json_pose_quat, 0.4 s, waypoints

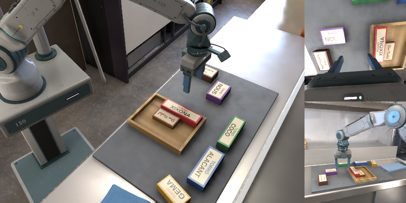R 491 434 92, 1 -1 -100, 24 -97 2, 75. Camera 911 -83 680, -54 44 -72, 64 77 -1
{"arm": {"position": [0.491, 0.434, 0.092], "rotation": [0.007, 0.993, 0.118, 0.005], "gripper": 0.075}}

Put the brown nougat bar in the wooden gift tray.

{"arm": {"position": [0.433, 0.564, 0.086], "rotation": [0.006, 0.993, 0.118, 0.006]}}
